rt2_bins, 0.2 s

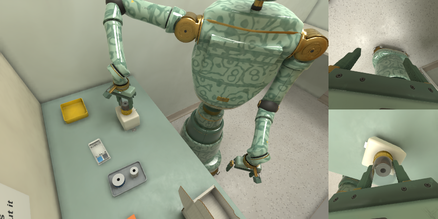R 283 -472 952, 0 1 -100, -15 -99 -1, 49. L 372 175 717, 0 0 -100, 0 -100 0, 110. Base. Camera 785 -182 1554, -65 -12 -75, -23 97 5

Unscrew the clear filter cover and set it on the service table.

0 128 128 130 127 127 190 163 128 128 128 128 128 128 0 128 128 128
